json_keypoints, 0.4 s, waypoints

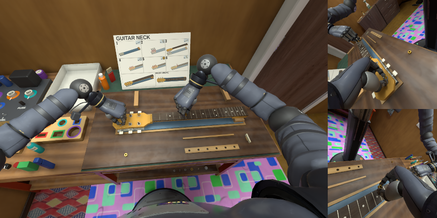R 454 -160 975, 0 0 -100, -58 81 0, 2, tips 16 35 124, 16 57 125, 7 46 63, -10 43 55, -22 42 51. L 482 136 923, 0 0 -100, 31 95 0, 1, tips 17 -35 124, 16 -57 126, 6 -45 63, -10 -43 56, -22 -42 51. Base. Head -9 54. Camera 123 -12 1493, 58 -9 -81, -16 -99 0
{"right": {"points": [454.6, -159.9, 1094.8, 460.4, -169.0, 974.8, 447.8, -151.4, 974.8], "thumb": [15.6, 34.7, 124.3], "index": [16.2, 57.2, 125.3], "middle": [6.9, 45.6, 62.7], "ring": [-10.1, 43.4, 55.4], "little": [-21.9, 42.1, 50.6]}, "left": {"points": [481.9, 136.0, 1043.0, 485.7, 146.0, 923.0, 479.2, 126.2, 923.0], "thumb": [16.7, -35.3, 124.1], "index": [16.4, -57.1, 125.5], "middle": [6.5, -45.2, 62.6], "ring": [-10.3, -43.2, 55.9], "little": [-21.9, -41.6, 50.7]}, "base": [0.0, 0.0, 0.000], "head": [-0.157, 0.943]}

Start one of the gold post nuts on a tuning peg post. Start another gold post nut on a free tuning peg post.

{"right": {"points": [454.4, -159.6, 1095.2, 459.7, -167.9, 975.2, 448.1, -151.7, 975.2], "thumb": [17.1, 46.0, 121.0], "index": [17.8, 46.6, 121.6], "middle": [6.9, 45.6, 62.6], "ring": [-10.2, 43.7, 55.3], "little": [-21.5, 42.1, 50.5]}, "left": {"points": [481.3, 136.4, 1040.9, 485.6, 145.4, 920.9, 477.4, 127.2, 920.9], "thumb": [16.6, -40.4, 122.6], "index": [16.9, -52.2, 124.1], "middle": [6.4, -45.3, 63.0], "ring": [-10.7, -42.8, 55.3], "little": [-21.2, -40.7, 51.5]}}
